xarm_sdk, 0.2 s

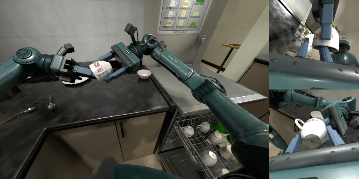R 412 17 1092, -35 89 -28, 79 44 42, 67. L 426 34 1068, -24 -93 -28, -74 -1 67, 29. Base. Head -14 37. Camera 114 -21 1225, 78 -19 -60, -24 -97 0
right.set_servo_cartesian([412.5, 16.6, 1092.5, 123.5, -59.7, 171.5])
right.set_gripper_position(516)
left.set_servo_cartesian([426.3, 34.3, 1067.6, 112.4, -43.3, -30.0])
left.set_gripper_position(223)
base.move(0.0, 0.0, 0.0)
head.move(-14.0, 36.9)

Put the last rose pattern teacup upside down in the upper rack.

right.set_servo_cartesian([418.4, -8.6, 1099.0, 123.9, -60.0, 170.8])
right.set_gripper_position(474)
left.set_servo_cartesian([432.7, 59.6, 1074.0, 112.7, -43.2, -29.9])
base.move(-0.2, 0.0, 0.0)
head.move(-13.9, 36.9)
